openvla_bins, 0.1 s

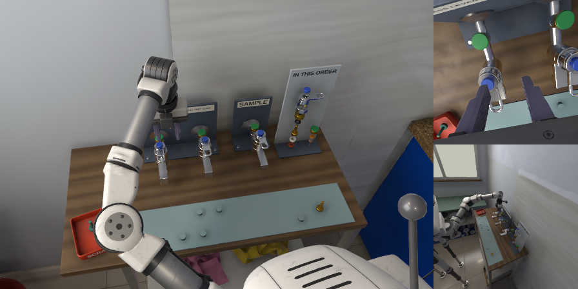R -135 -24 1011, -3 64 77, 98 -12 13, 42. Base. Camera 924, 3 -64 -76

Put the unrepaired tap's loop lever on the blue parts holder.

145 126 131 128 128 128 101 128 128 128
